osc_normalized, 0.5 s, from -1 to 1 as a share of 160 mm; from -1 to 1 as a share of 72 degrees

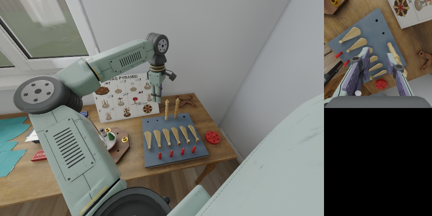R 613 -291 250, -1 1 -100, 58 -81 -1, 36. Base. Head -35 43. Camera 225 -47 597, 60 -42 -68, -57 -82 0

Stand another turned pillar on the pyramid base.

[0.036, -0.368, -0.122, 0.000, 0.000, 0.000, 0.40, 0.000, 0.000, 0.000, 0.000, 0.000]
